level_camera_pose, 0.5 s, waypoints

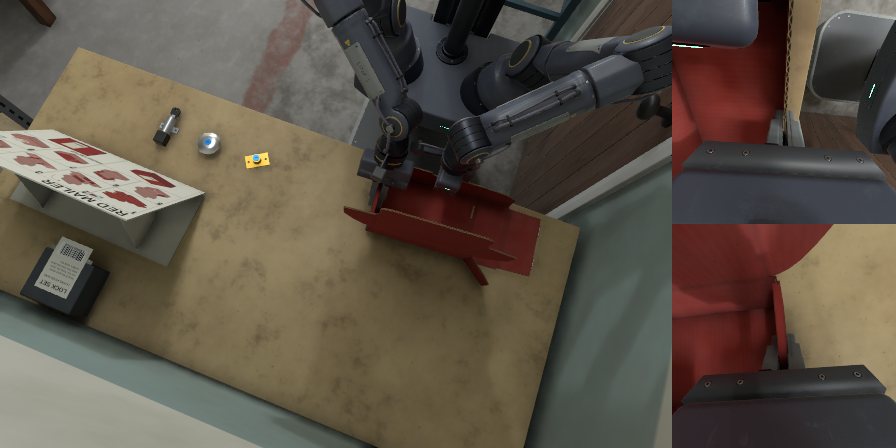R 99 1015 325, -15 87 -47, -95 0 32, 9. L 256 1014 369, 0 100 -1, 34 1 94, 3. Base. Camera 1049, 1 97 26, 100 -1 0
R525754331485587453405500532009 L564754342500600499534501594003 B500500500

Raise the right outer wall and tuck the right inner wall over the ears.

R524757329481586453405497532008 L564754343500600500535500594000
